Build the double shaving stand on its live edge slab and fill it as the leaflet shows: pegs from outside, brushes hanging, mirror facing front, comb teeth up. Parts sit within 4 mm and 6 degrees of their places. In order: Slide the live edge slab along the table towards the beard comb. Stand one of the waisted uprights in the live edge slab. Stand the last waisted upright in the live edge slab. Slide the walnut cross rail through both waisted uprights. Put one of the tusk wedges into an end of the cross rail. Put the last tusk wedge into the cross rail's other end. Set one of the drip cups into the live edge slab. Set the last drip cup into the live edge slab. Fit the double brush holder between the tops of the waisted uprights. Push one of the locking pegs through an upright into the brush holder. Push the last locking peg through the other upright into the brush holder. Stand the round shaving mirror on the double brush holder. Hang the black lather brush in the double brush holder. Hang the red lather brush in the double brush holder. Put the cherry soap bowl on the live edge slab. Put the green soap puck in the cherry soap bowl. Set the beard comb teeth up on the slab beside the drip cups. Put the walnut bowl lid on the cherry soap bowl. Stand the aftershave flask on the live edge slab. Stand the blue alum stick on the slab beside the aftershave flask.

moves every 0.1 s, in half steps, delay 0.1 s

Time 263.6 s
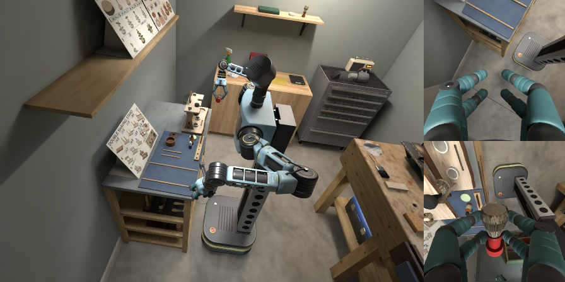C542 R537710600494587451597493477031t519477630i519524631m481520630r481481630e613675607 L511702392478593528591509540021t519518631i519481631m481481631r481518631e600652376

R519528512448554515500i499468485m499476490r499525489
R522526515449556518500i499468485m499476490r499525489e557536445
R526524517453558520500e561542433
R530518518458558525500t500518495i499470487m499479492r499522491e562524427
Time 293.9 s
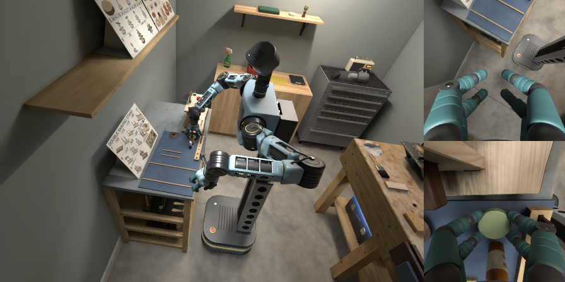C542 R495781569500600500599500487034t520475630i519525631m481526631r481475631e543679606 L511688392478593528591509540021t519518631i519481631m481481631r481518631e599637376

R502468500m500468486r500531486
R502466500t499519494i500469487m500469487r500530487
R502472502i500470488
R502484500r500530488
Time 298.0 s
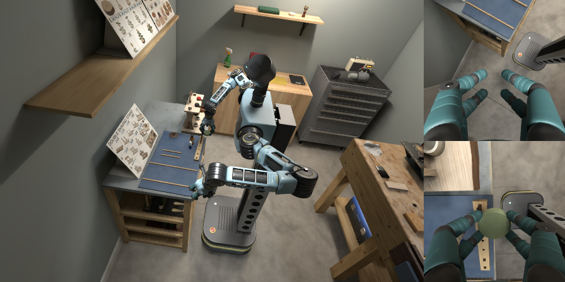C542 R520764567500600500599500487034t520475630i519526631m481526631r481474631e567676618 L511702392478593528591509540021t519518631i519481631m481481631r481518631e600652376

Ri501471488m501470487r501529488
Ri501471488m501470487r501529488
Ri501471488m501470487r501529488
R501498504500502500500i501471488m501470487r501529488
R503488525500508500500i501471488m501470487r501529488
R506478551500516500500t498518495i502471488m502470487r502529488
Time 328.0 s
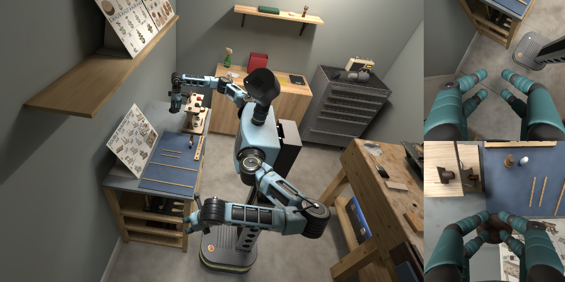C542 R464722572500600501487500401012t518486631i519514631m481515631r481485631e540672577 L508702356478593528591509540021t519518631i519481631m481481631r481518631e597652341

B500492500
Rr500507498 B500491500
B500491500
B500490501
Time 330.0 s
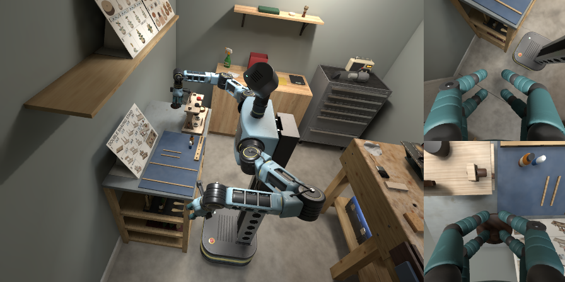C542 R465722586500600501487500401012t518486631i519514631m481515631r481486631e542672591 L510702370478593528591509540021t519518631i519481631m481481631r481518631e599652356

B500491500
B500490500
B500490500
B500490500
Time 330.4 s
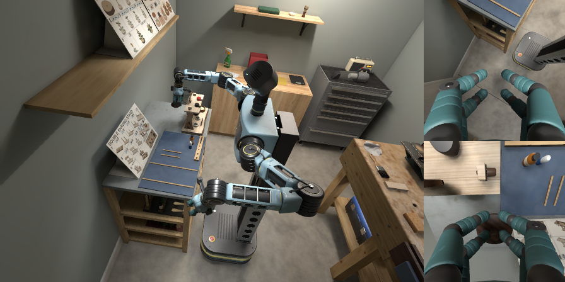C542 R465722590500600500487500401012t518486631i519514631m481514631r481486631e542672595 L510702374478593528591509540021t519518631i519481631m481481631r481518631e599652360

B500490501
B500491501
Rm500491497 B500491500
B500492500
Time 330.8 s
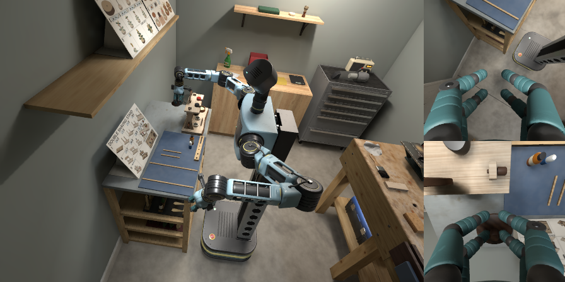C542 R466722594500600500487500401012t518486631i519514631m481514631r481486631e542672599 L511702379478593528591509540021t519518631i519481631m481481631r481518631e600652364

B500493500
Rr500509497 B500495500
B500496500
hold
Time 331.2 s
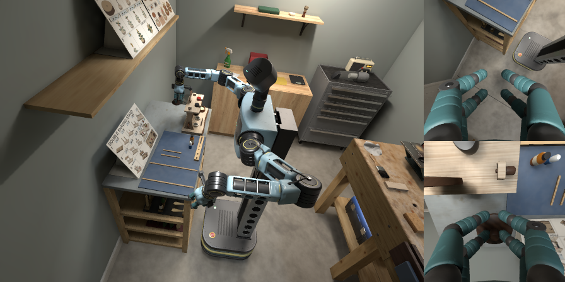C542 R466722598500600500487500401012t518486631i519514631m481514631r481486631e542672602 L511702382478593528591509540021t519518631i519481631m481481631r481518631e600652367

hold
B500499500
B500497500
B500495500
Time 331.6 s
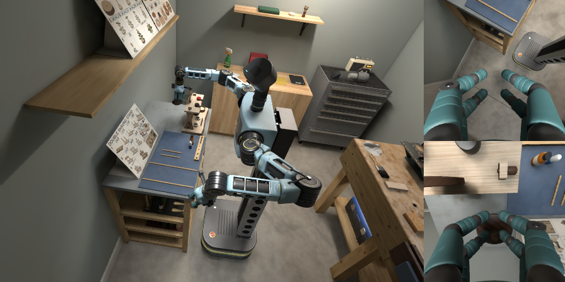C542 R466722598500600500487500401012t518486631i519514631m481514631r481486631e542672602 L511702382478593528591509540021t519518631i519481631m481481631r481518631e600652367

B500494500
B500493500
B500492500
Rm500491496 B500491500
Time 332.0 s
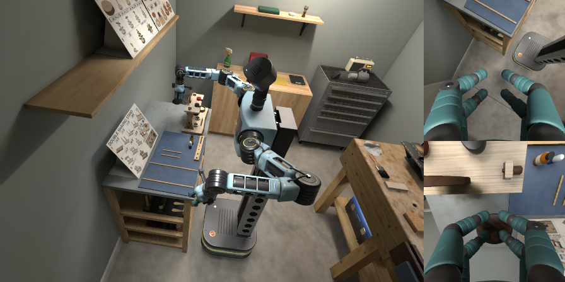C542 R466722601500600500487500401012t518486631i519514631m481514631r481486631e543672605 L511702385478593528591509540021t519518631i519481631m481481631r481518631e600652370

B500490500
B500490500
B500490500
Rm500491497 B500490500
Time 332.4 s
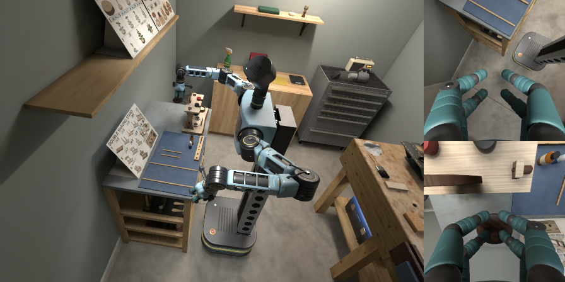C542 R467722605500600500487500401012t518486631i519514631m481514631r481486631e543672610 L512702389478593528591509540021t519518631i519481631m481481631r481518631e601652375

B500490501
B500491501
B500493500
B500494500
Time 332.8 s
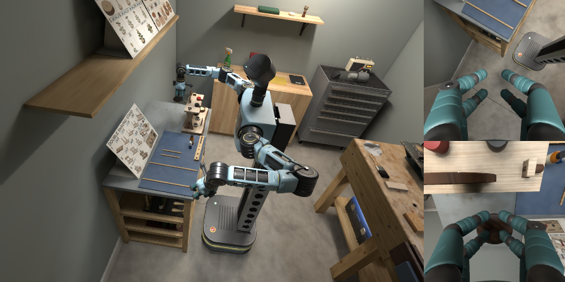C542 R467722609500600500487500401012t518486631i519514631m481514631r481486631e543672613 L512702393478593528591509540021t519518631i519481631m481481631r481518631e601652378

B500495500
B500496500
hold
Rr500510497 B500499500
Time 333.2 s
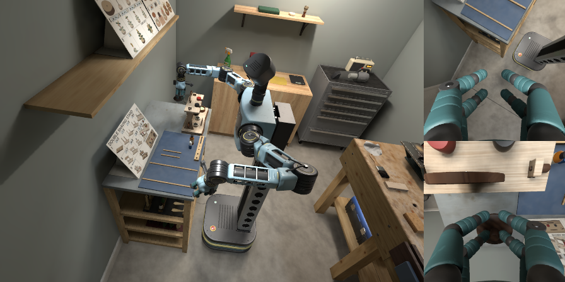C542 R467722611500600500487500401012t518486631i519514631m481514631r481486631e543672615 L512702395478593528591509540021t519518631i519481631m481481631r481518631e601652381

B500498500
Rm500490497 B500496500
B500494500
B500492500
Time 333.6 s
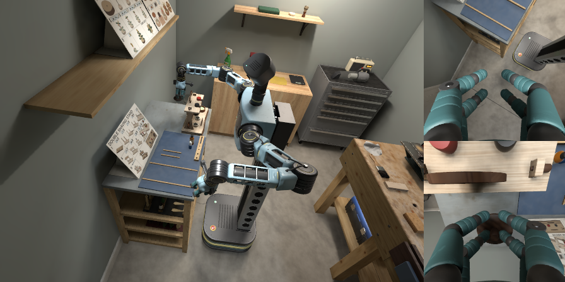C542 R467722612500600501487501401012t518486631i519514631m481514631r481486631e543672616 L512702396478593528591509540021t519518631i519481631m481481631r481518631e601652382

B500491500
B500491500
B500491500
Rr500510496 B500491500
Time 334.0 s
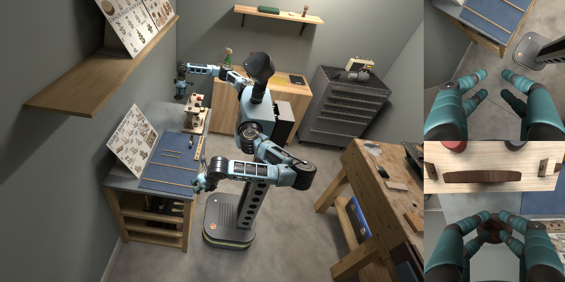C542 R467722616500600500487500401012t518486631i519514631m481514631r481486632e544672620 L513702400478593528591509540021t519518631i519481631m481481631r481518631e602652385

B500491500
B500492500
Rm500490496 B500494500
B500496500
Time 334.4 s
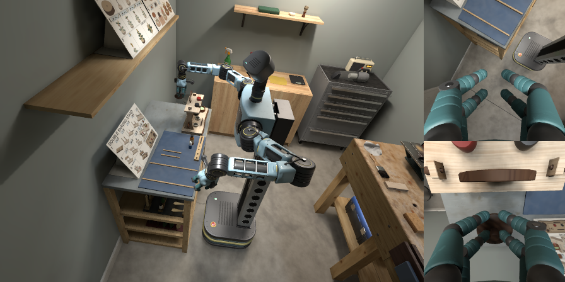C542 R468722619500600500487500401012t518486631i519514631m481514631r481486631e544672624 L513702404478593528591509540021t519518631i519481631m481481631r481518631e602652389

hold
hold
hold
hold
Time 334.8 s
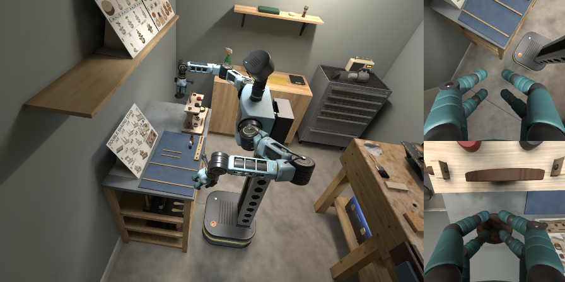C542 R468722620500600500487500401012t518486631i519514631m481514631r481486631e544672625 L513702405478593528591509540021t519518631i519481631m481481631r481518631e602652390

Rr500509495
hold
R503484510
R503462525m500490496
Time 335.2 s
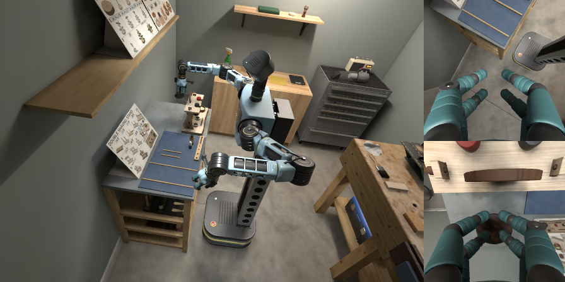C542 R468722620500600500487500401012t518486631i519514631m481514631r481486631e544672625 L513702405478593528591509540021t519518631i519481631m481481631r481518631e602652390

R508440551
R514428576r500510497
R527438600
R540460614
